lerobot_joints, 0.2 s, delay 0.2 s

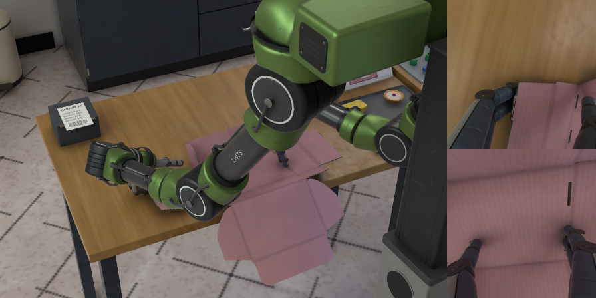R joints -16 16 75 38 -78 107, 548 -15 816, 0 0 -100, -8 -100 0, 126, tips 0 -75 145, 12 75 146, -12 75 146. L joints 19 25 55 58 -88 63, 634 267 811, 27 -27 -92, 4 -96 29, 77, tips 0 99 130, 12 6 134, -12 5 136. Torso joints 676. Base. Camera -667 764 2009, 69 -38 -62, -49 -87 -1
{"right_j1.pos": -16.3, "right_j2.pos": 16.0, "right_j3.pos": 75.3, "right_j4.pos": 37.7, "right_j5.pos": -77.8, "right_j6.pos": 107.3, "right_grip.pos": 100, "right_thumb_x.pos": 0.0, "right_thumb_y.pos": -75.1, "right_thumb_z.pos": 145.2, "right_index_x.pos": 11.5, "right_index_y.pos": 75.2, "right_index_z.pos": 146.3, "right_middle_x.pos": -11.5, "right_middle_y.pos": 75.0, "right_middle_z.pos": 146.3, "left_j1.pos": 19.4, "left_j2.pos": 24.9, "left_j3.pos": 55.0, "left_j4.pos": 58.4, "left_j5.pos": -87.9, "left_j6.pos": 62.8, "left_grip.pos": 61, "left_thumb_x.pos": 0.0, "left_thumb_y.pos": 99.4, "left_thumb_z.pos": 130.1, "left_index_x.pos": 11.5, "left_index_y.pos": 6.3, "left_index_z.pos": 133.7, "left_middle_x.pos": -11.5, "left_middle_y.pos": 5.1, "left_middle_z.pos": 135.6, "t1.pos": 676.2, "forward.pos": 0.0, "left.pos": 0.0, "turn_left.pos": 0.0}

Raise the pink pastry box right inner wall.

{"right_j1.pos": -16.1, "right_j2.pos": 16.1, "right_j3.pos": 73.2, "right_j4.pos": 38.2, "right_j5.pos": -76.3, "right_j6.pos": 105.9, "right_grip.pos": 100, "right_thumb_x.pos": 0.0, "right_thumb_y.pos": -75.7, "right_thumb_z.pos": 144.9, "right_index_x.pos": 11.5, "right_index_y.pos": 70.4, "right_index_z.pos": 148.1, "right_middle_x.pos": -11.5, "right_middle_y.pos": 70.3, "right_middle_z.pos": 148.6, "left_j1.pos": 18.8, "left_j2.pos": 24.5, "left_j3.pos": 58.2, "left_j4.pos": 57.2, "left_j5.pos": -89.4, "left_j6.pos": 66.3, "left_grip.pos": 61, "left_thumb_x.pos": 0.0, "left_thumb_y.pos": 99.1, "left_thumb_z.pos": 130.2, "left_index_x.pos": 11.5, "left_index_y.pos": 5.8, "left_index_z.pos": 137.7, "left_middle_x.pos": -11.5, "left_middle_y.pos": 5.1, "left_middle_z.pos": 135.5, "t1.pos": 675.2, "forward.pos": 0.0, "left.pos": 0.1, "turn_left.pos": 0.0}
